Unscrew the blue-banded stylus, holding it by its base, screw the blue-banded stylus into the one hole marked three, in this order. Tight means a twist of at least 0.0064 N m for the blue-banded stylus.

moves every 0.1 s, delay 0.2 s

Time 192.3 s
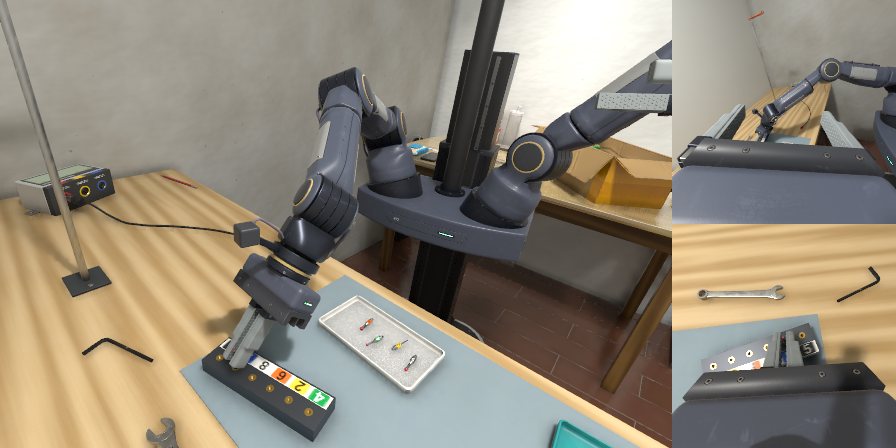C527 R474591330451577459435500576006e510521429 L583504356405507530530532590110e661481412

R500499502499507500500
hold
hold
R500499502500500500510
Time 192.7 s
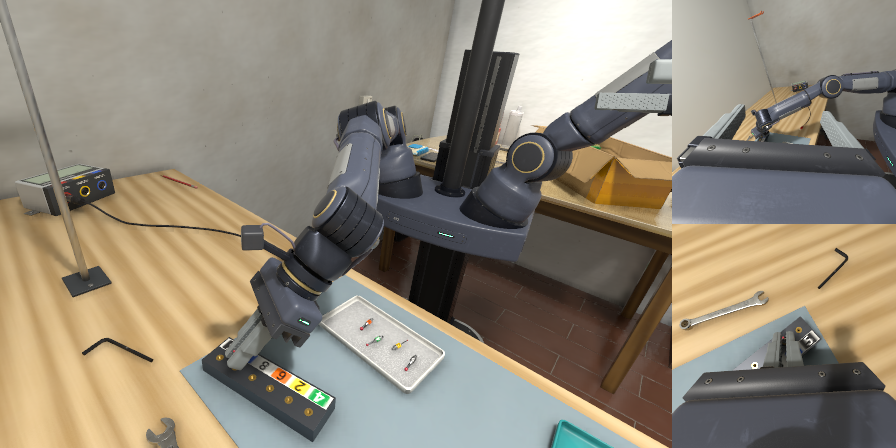C527 R474591330441576473459500591006e518533423 L583503356405507530530532590110e661481412

R500499502500500500508
hold
hold
hold
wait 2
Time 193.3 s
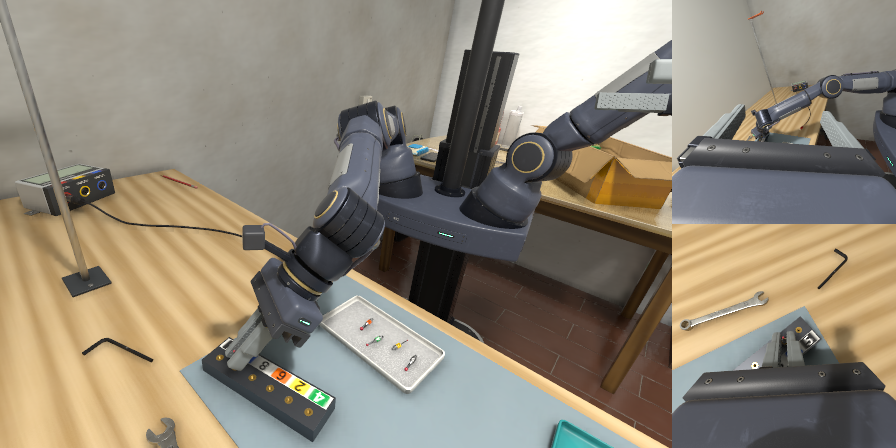C527 R474591330441576473459500591015e518533423 L583503356405507530530532590110e661481412

R499499501500491500500
R499499501500480500500e482466512
R500499502500473500500
R501500501500464499500
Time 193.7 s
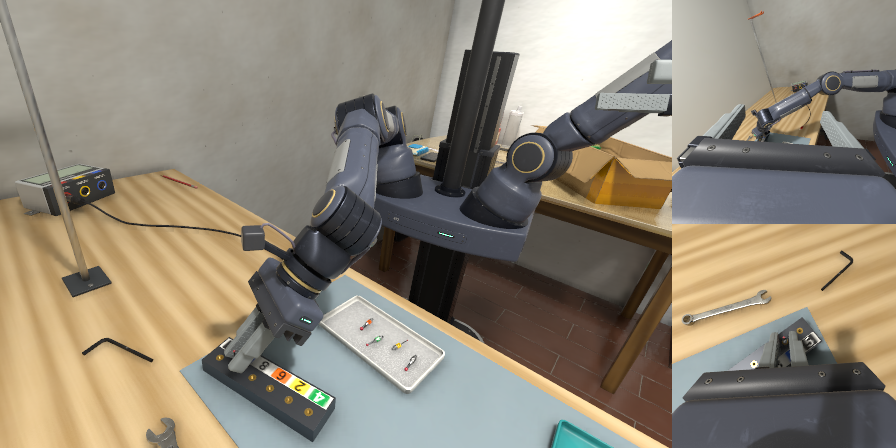C527 R474591330446576465446500584014e514525426 L583504356405507530530532590110e661481412

R501500501500458499500
R501499501500459500500
R502498500500462500500
R501498500500464499500
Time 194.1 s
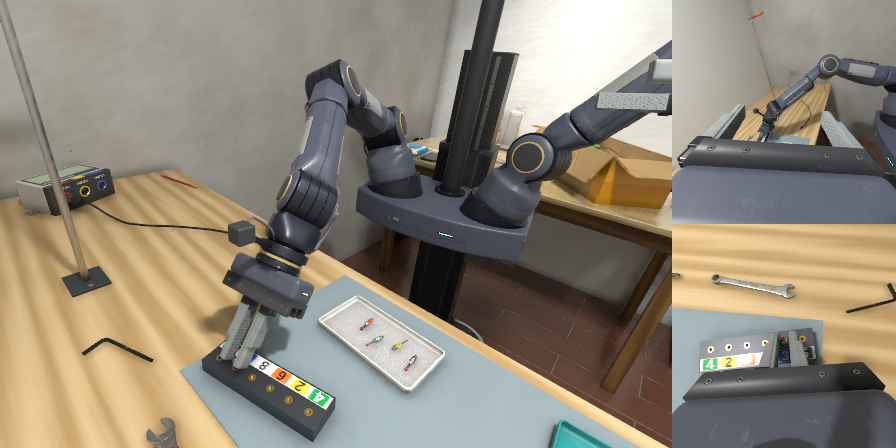C527 R474592330469577444412500548014e501517434 L583503356405507530530532590110e661481412

R500499501500465499500
R499499501499466499500
R500499501499468499500
R500500502500471500500
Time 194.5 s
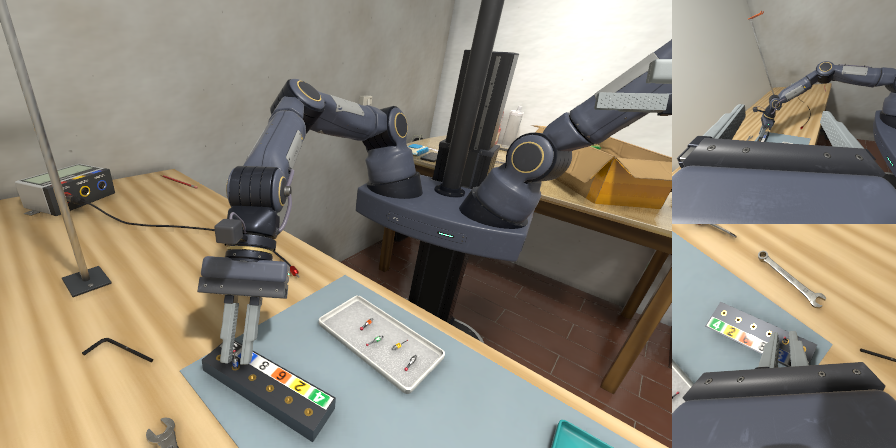C527 R475591330502577436400499496014e483527443 L583503356405507530530532590110e661481412

R501500502500477500500
R501500502499488500500
R501500502499496500496
hold
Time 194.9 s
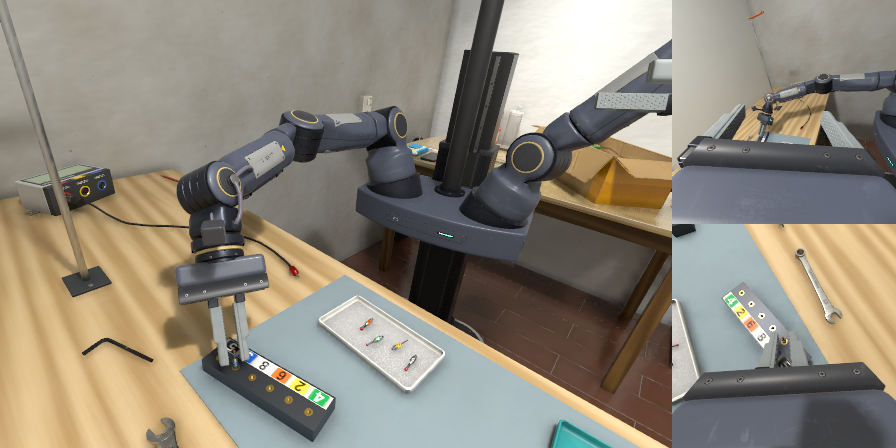C527 R475591330526577441409500459014e485542439 L583504356405507530530532590110e661481412

hold
hold
R500499502500500500497
hold
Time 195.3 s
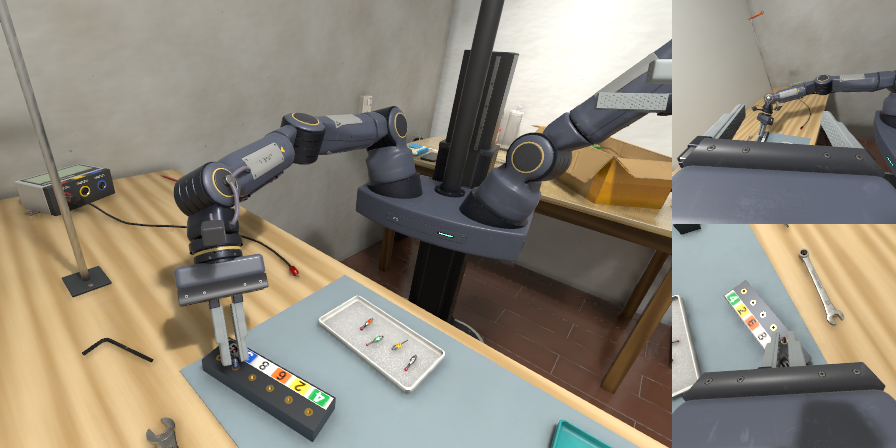C527 R475591330527576441409500458010e485543438 L583503356405507530530532590110e661481412

R500499502500500500497
hold
R500499501500504500500
R500499501500515500506
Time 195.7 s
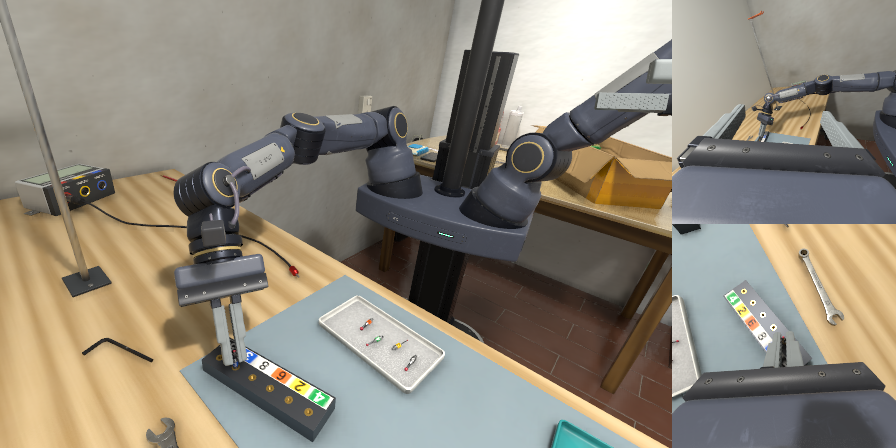C527 R475591330527576441409500458006e485543438 L583503356405507530530532590110e661481412

R499499501500524500500
R499499501500530500500e496466510
R499499501500533500500
R500499502500534499500
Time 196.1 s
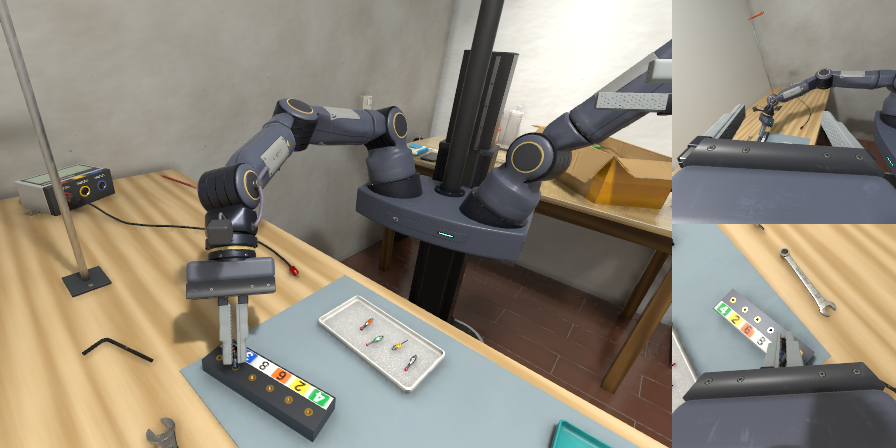C527 R475591330506577436401499490006e481532444 L583503356405507530530532590110e661481412

R500500502500534499500
R500500502500535499500
R499499502500537499500
R499499502500538499500e548504475
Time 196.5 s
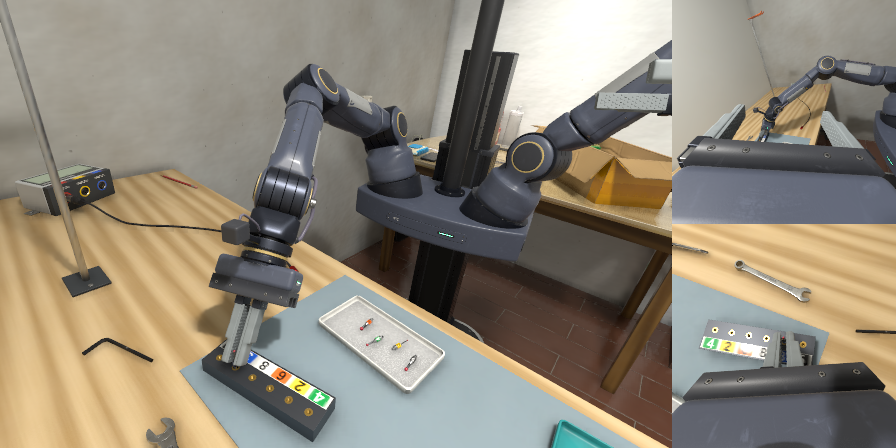C527 R474591330477576439406499534006e490520440 L583503356405507530530532590110e661481412

R499499503500539499500
R499499502500535500500
R499499502499530500500
R500499502499519500500
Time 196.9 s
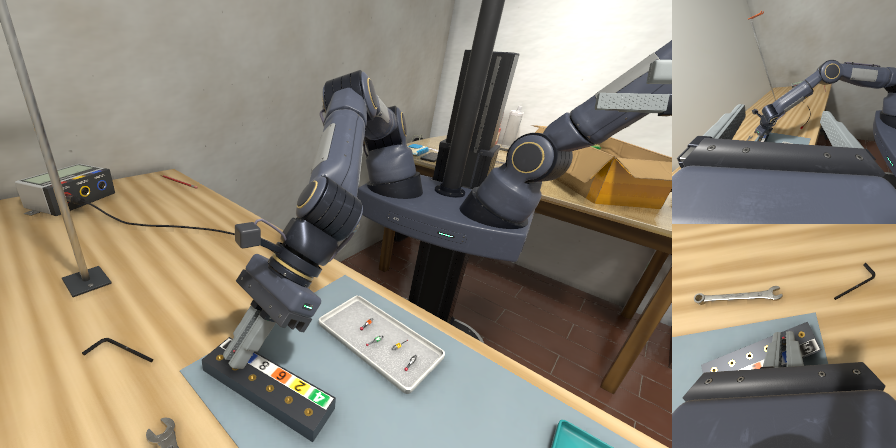C527 R474591330446577464444499583006e513524426 L583504356405507530530532590110e661481412

R500499502
hold
hold
R500499502500500500510
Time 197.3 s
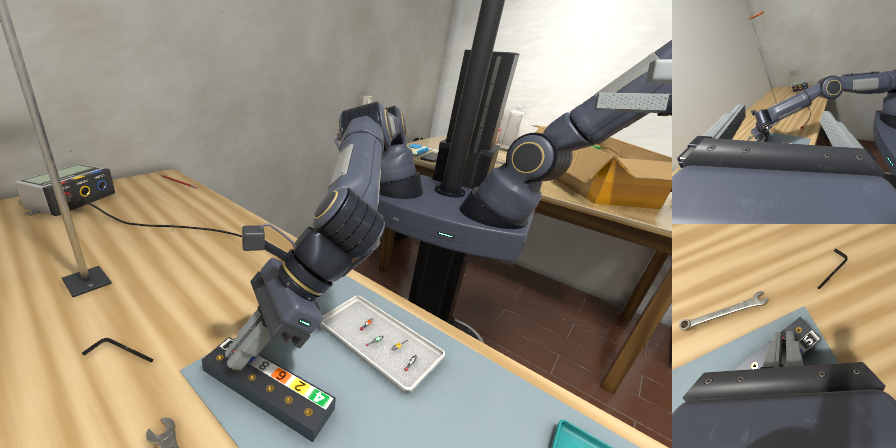C527 R474591330441576473459500591006e518533423 L583503356405507530530532590110e661481412

R500499502500500500508
hold
hold
hold
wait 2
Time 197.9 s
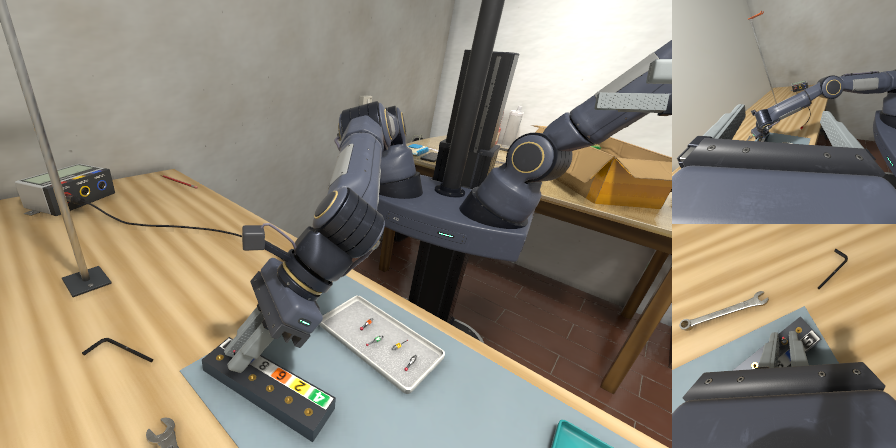C527 R474591330441576473459500591014e518533423 L583503356405507530530532590110e661481412

R499499501500493500500
R500499501500482500500
R500499502500474499500
R501499501500464499500
R501500501500457499500
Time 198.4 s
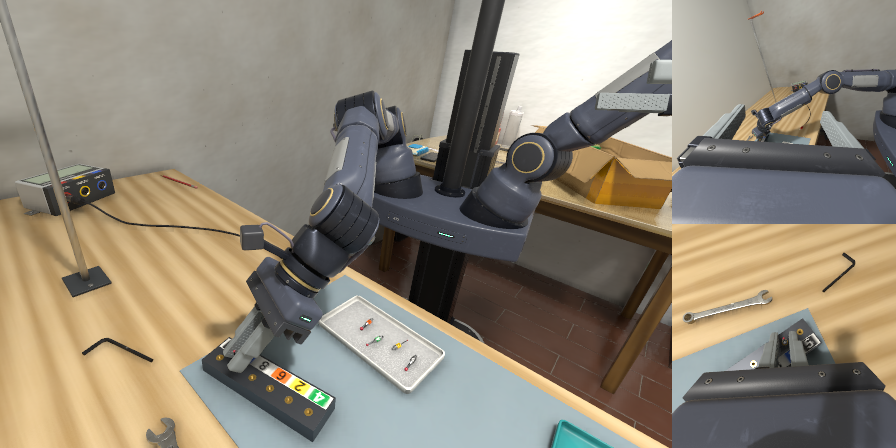C527 R474591330445576466448500585014e514526425 L583504356405507530530532590110e661481412

R502499501500458500500
R501499501499462500500
R501499500499464499500
R500499500500465499500
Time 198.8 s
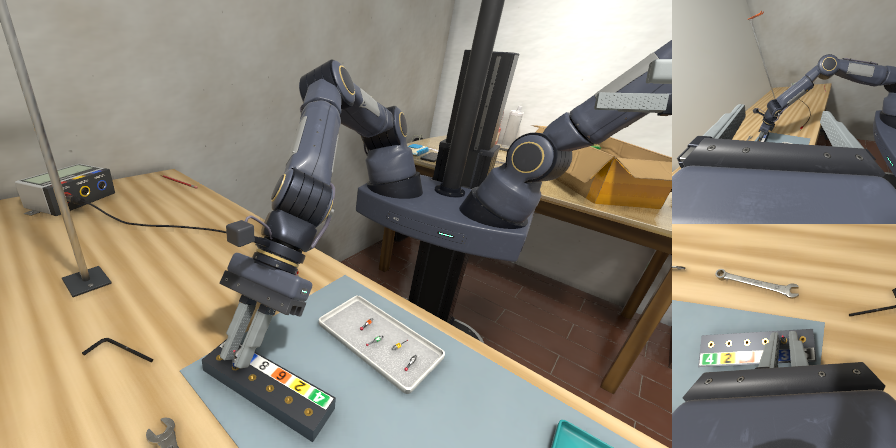C527 R474592330473577442409499542014e496517437 L583503356405507530530532590110e661481412

R500498501500465500500
R500499502499468500500
R500499501499471499500
R501500501500476499500
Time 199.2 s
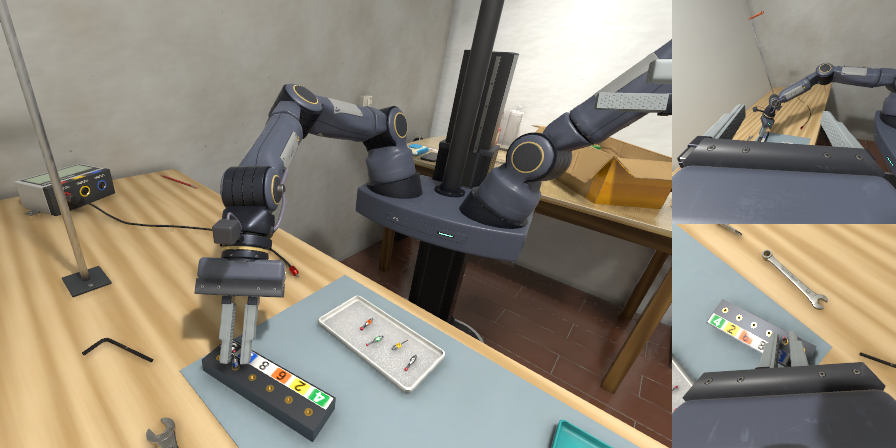C527 R475591330506577437400499490014e481532444 L583503356405507530530532590110e661481412

R502501502500487500500
R501500502499496501496
hold
R499499502500501500500
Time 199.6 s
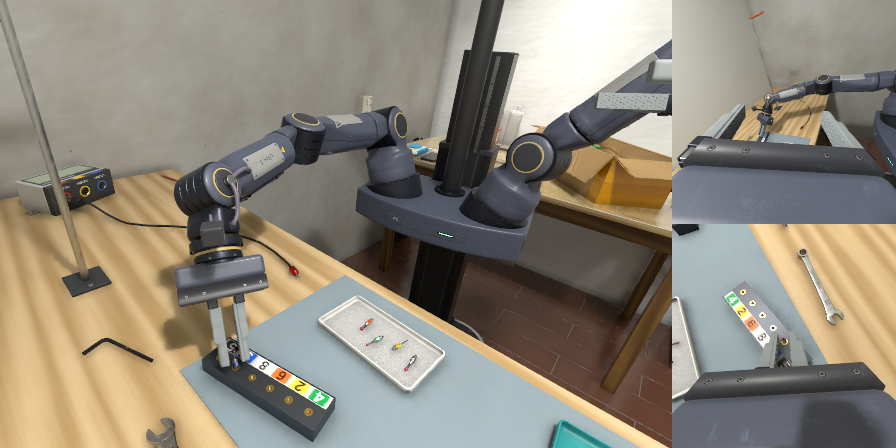C527 R475591330527577442409500458014e486543438 L583504356405507530530532590110e661481412

hold
R500499502500500500497
hold
R500499501500500500497
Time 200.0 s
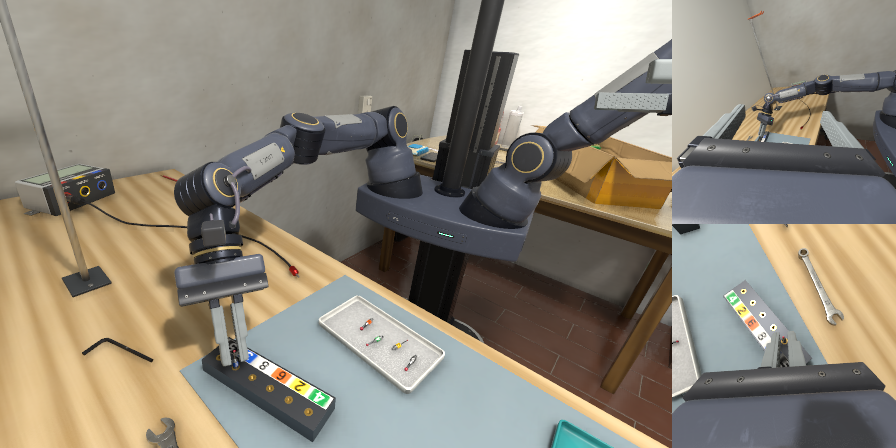C527 R475591330527576441409500458010e485543439 L583503356405507530530532590110e661481412

hold
R500499501500503500500
R500499501500513500506
R499499501500523500500e484474517
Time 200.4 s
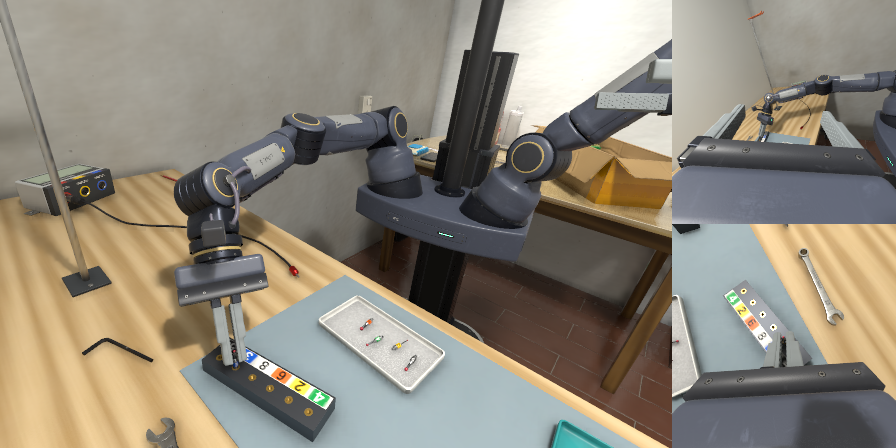C527 R475591330527577442409500458006e486543438 L583503356405507530530532590110e661481412

R499499501499530500500
R499499501499533500500
R500499501500534499500
R500500502501535498500
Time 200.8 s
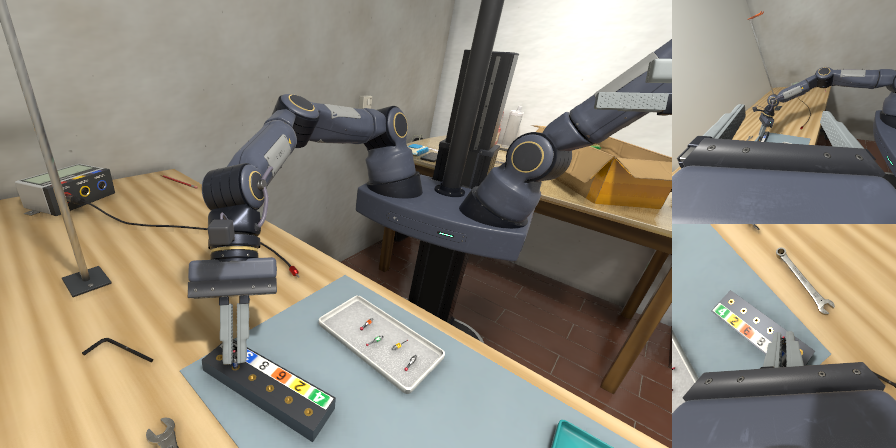C527 R475591330503576435400499494006e482528444 L583503356405507530530532590110e662481412

R500500502500536499500
R499499502500537499500
R499499502500538499500
R499499502500539500500
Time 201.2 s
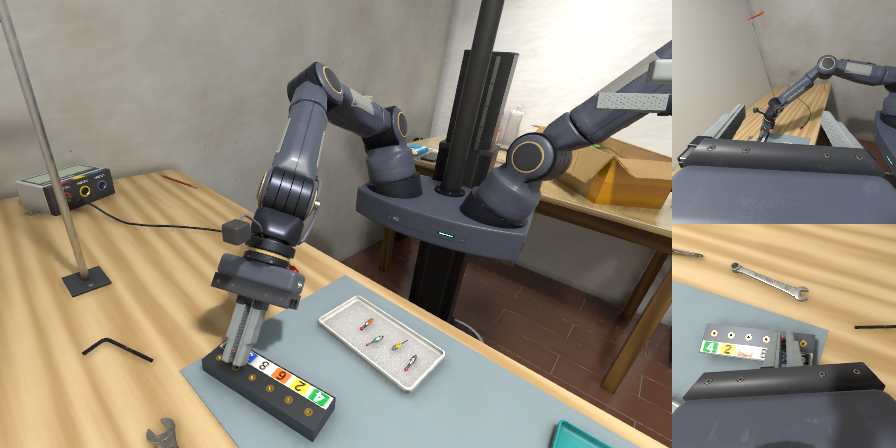C527 R474591330470576443411499546006e500517435 L583504356405507530530532590110e661481412

R499499502499534500500
R499499502499530500500
R499499502499520499500
R500499502
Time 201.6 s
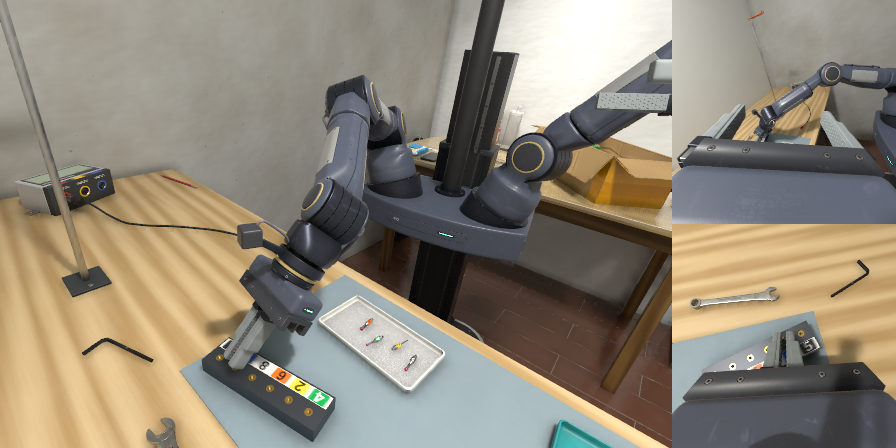C527 R474591330445576466447500585007e516528424 L583504356405507530530532590110e661481412

R500499502500502500500
hold
R500499502500500500500
hold
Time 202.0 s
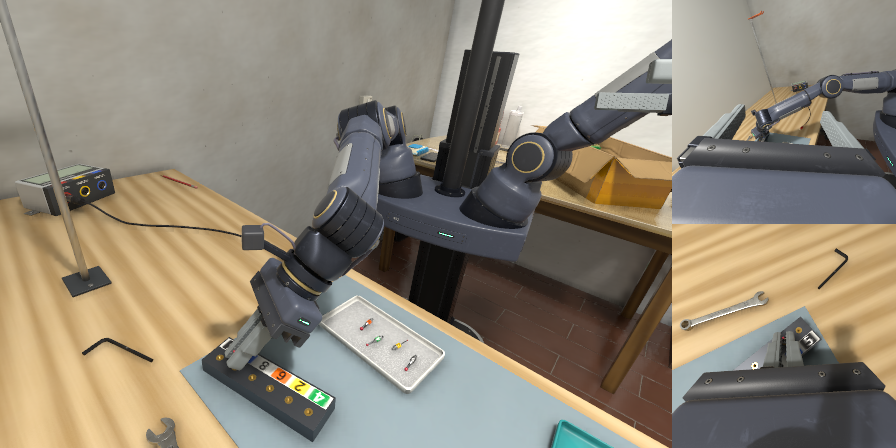C527 R474591330441576474459500591006e518533423 L583503356405507530530532590110e661481412

R500499502500500500510
R500499502500500500508
hold
hold
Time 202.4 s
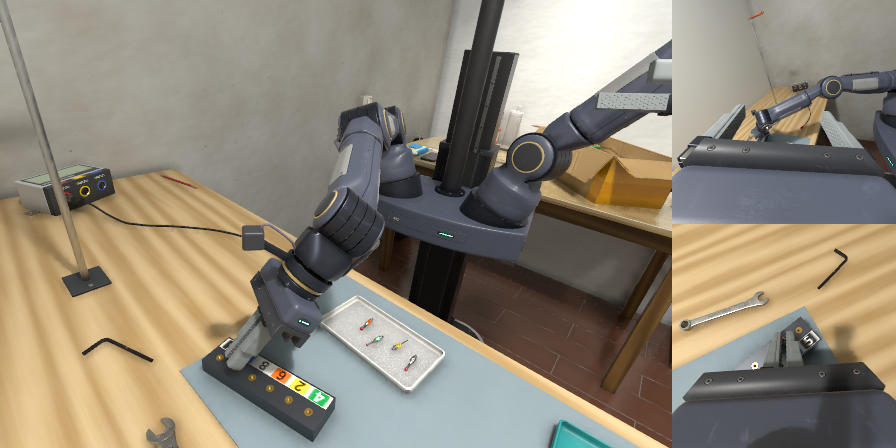C527 R474591330441576474459500591006e518533423 L583503356405507530530532590110e661481412

hold
R500500502500493500500
R500500501500483500500
R499498501500475500500e477465516
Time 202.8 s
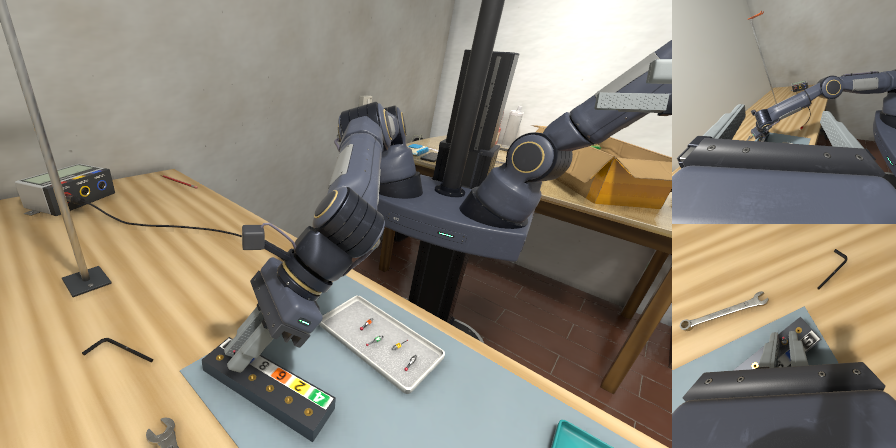C527 R474591330441576473459500591014e518533423 L583503356405507530530532590110e661481412

R501499501500465499500
R501500502500458499500
R502499501500458499500
R502499500500462499500
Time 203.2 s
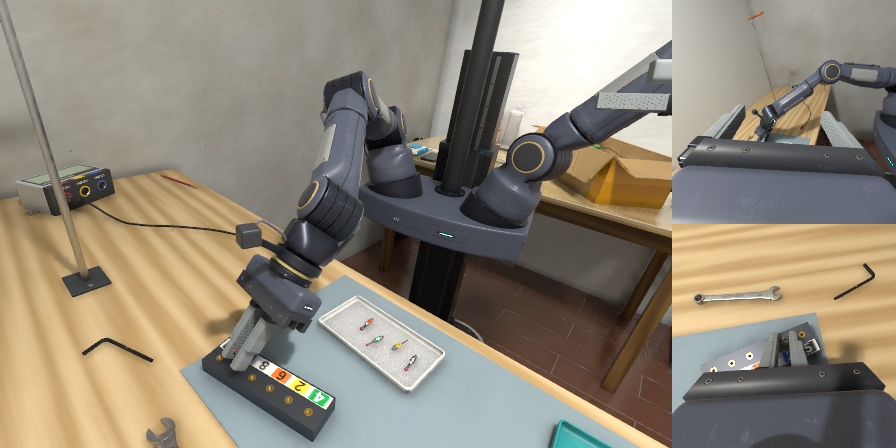C527 R474592330459577451422499563014e502517434 L583503356405507530530532590110e661481412

R500498500499464500500
R500498500499465500500
R500499501499465500500
R499500502500467499500
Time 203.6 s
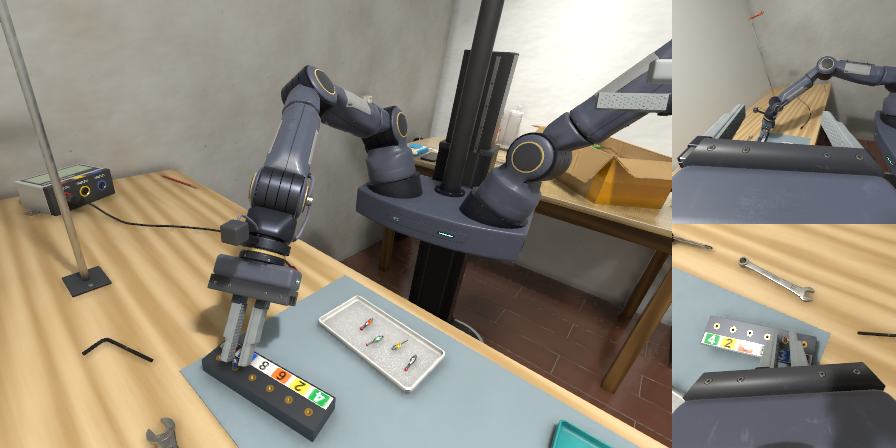C527 R475592330488577437402499518014e487522442 L583503356405507530530532590110e661481412

R500499502500471499500
R501500502500475500500
R501500502499485500500
R501500502499495500496
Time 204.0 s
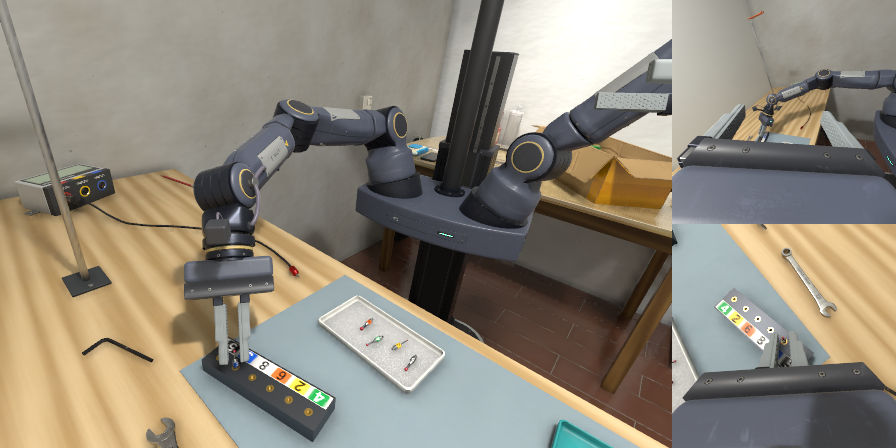C527 R475591330519577439404500470014e482539442 L583503356405507530530532590110e661481412

hold
hold
R501499501500501500497
R500499501500501500497
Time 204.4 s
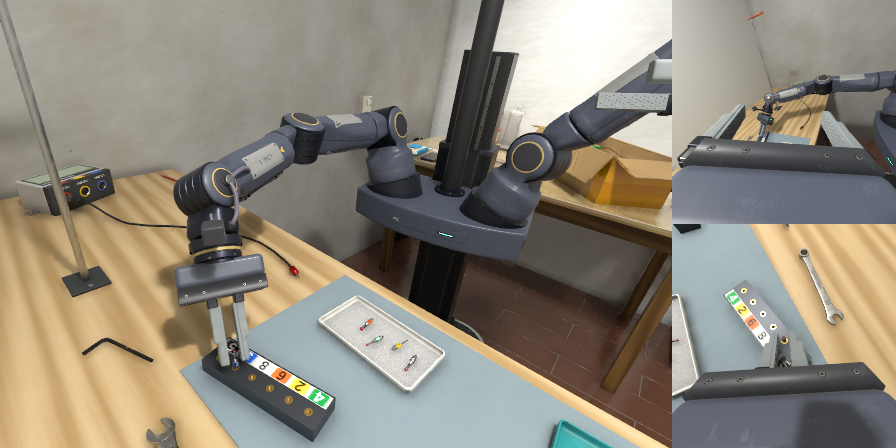C527 R475591330527576441409500458010e485543439 L583503356405507530530532590110e661481412

R499499501500500500500
R500499502500500500497
hold
R500499501500502500500
